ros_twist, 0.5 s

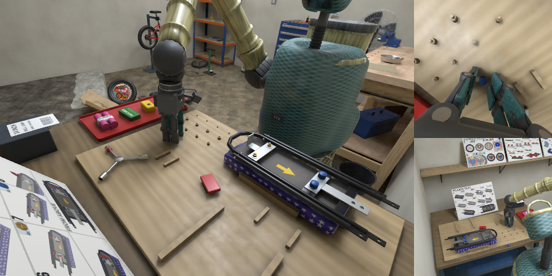R 682 -69 39, 0 0 -100, 80 60 0, 30. Camera 978 428 415, -55 -62 -56, -77 64 5

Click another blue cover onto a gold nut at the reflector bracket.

twist: {linear: {x: 0.000, y: -0.001, z: -0.003}, angular: {x: 0.00, y: 0.00, z: 0.00}}
gripper: {position: 0.009}
